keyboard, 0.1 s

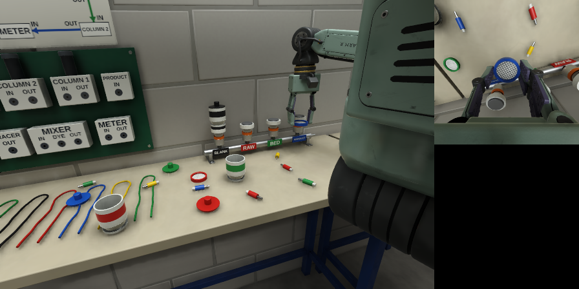R 278 182 680, 0 100 0, -100 0 5, 50. Base. Camera 316, -2 35 93, 100 7 0

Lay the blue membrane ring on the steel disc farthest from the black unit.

> d6 r9 w20 e1 x4
